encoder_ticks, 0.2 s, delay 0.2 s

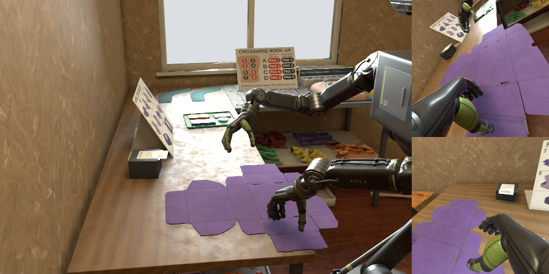R joints 34 41 -23 89 72 -64 32, 553 -208 878, -11 66 -74, 99 1 -13, 72, tips 15 3 124, 21 90 126, 4 91 125, -12 91 122, -27 91 108. L joints 67 55 -89 98 89 -39 -24, 475 181 795, 0 0 -100, -48 88 0, 63, tips 15 -1 125, 21 -78 125, 4 -81 125, -12 -81 122, -28 -84 109. Torso joints 393. Base. Camera 802 1171 1447, -8 -93 -36, -100 9 -2
2430,2516,1781,3063,2868,1319,2412,72,15,3,124,21,90,126,4,91,125,-12,91,122,-27,91,108,2815,2670,1033,3164,3061,1601,1773,63,15,-1,125,21,-78,125,4,-81,125,-12,-81,122,-28,-84,109,393,0,0,2048

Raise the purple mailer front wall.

2391,2582,1738,3208,2791,1357,2221,73,15,3,124,21,91,125,4,91,125,-12,91,122,-27,91,108,2833,2575,1033,3104,3146,1542,1624,52,15,-13,125,21,-78,125,4,-79,125,-12,-81,122,-27,-83,109,393,0,0,2048
